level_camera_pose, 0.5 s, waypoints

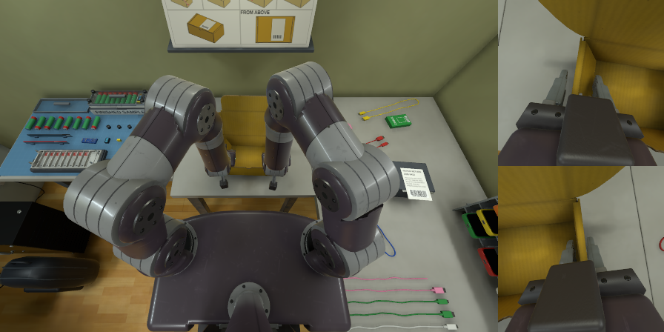R 107 713 406, 14 80 58, 99 -16 -1, 25. L -99 703 414, -5 77 63, 100 9 -3, 50. Base. Head 0 63. Camera 1540, 0 89 45, 100 0 0
R527678352514580558599484499025 L475676354495577563600509497050 B500500500 E500500

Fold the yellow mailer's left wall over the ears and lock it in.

R527680352514578561599483498025 L474677353486576563598521497050 E501499
